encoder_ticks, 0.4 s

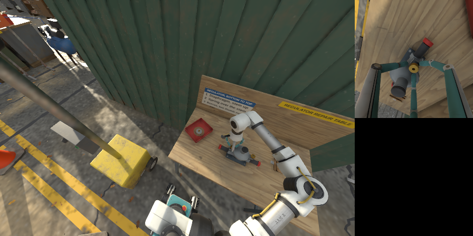R joints 109 38 -98 85 -88 103 -136, 578 -202 118, -2 -24 -97, 100 3 -2, 37, tips 0 -25 199, 22 12 199, -22 12 200. Torso joints 290. Base. Camera 118 23 945, 52 25 -82, 42 -91 -1
3291,2477,937,3019,1046,3217,504,37,0,-25,199,22,12,199,-22,12,200,290,0,0,2048

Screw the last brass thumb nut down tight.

3283,2485,944,3017,1050,3210,218,37,0,-25,199,22,12,199,-21,12,200,293,0,0,2048
